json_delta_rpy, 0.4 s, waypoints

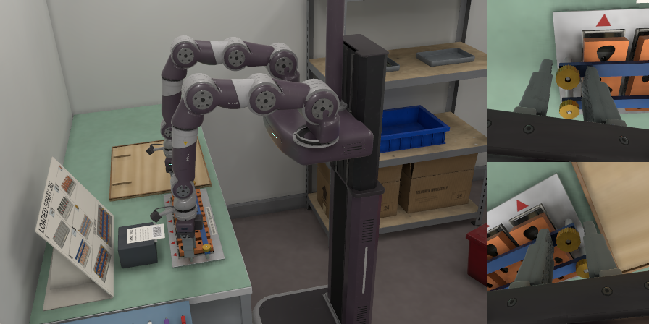R 454 -200 54, -1 1 -100, -27 -96 0, 36. L 454 194 54, 1 1 -100, -22 -97 -1, 36. Base. Camera 499 1472 1031, -15 -86 -48, -98 20 -5

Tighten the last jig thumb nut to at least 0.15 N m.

{"right": {"position": {"x": -0.6, "y": -0.3, "z": -2.1}, "rotation": {"roll": 0.0, "pitch": -0.1, "yaw": 0.0}}, "left": {"position": {"x": 0.1, "y": 0.3, "z": -1.1}, "rotation": {"roll": 0.0, "pitch": -0.1, "yaw": 0.0}}}
